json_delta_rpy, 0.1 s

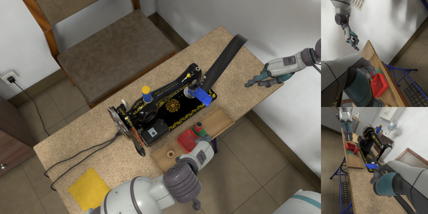R 516 -562 847, 10 13 -99, 63 76 17, 0, tips 44 96 117, 40 136 150, 8 50 81. L 479 -143 848, 46 1 -89, -2 100 0, 77, tips 21 -9 153, 33 -107 154, 9 -106 154. Base. Camera 324 61 1800, 35 -21 -91, -59 -81 -3

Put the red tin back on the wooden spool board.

{"left": {"position": {"x": 4.0, "y": 12.9, "z": 4.1}}}
